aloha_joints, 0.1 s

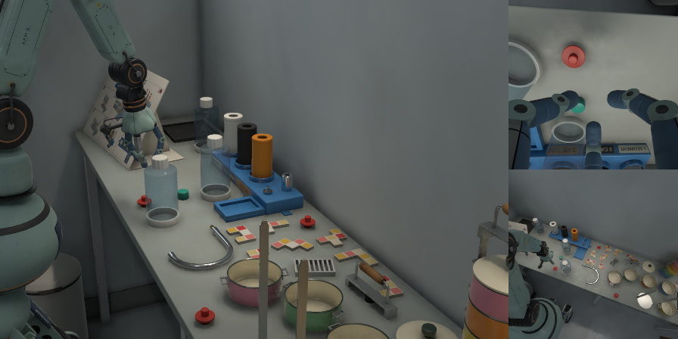R joints -17 11 136 -4 17 -42, 336 110 127, 14 6 -99, 45 89 12, 36, tips 0 -26 146, 22 13 147, -22 13 147. Torso joints 287. Base. Camera -80 -1473 777, 39 83 -39, 91 -42 1
[-0.298, 0.187, 2.377, -0.078, 0.303, -0.731, 0.25, 0.000, -0.026, 0.146, 0.022, 0.013, 0.147, -0.022, 0.013, 0.147, 0.287, 0.000, 0.000, 0.000]

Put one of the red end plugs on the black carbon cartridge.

[-0.265, 0.288, 2.356, -0.056, 0.343, -0.789, 0.25, 0.000, -0.026, 0.146, 0.023, 0.013, 0.147, -0.022, 0.013, 0.147, 0.287, 0.000, 0.000, 0.000]
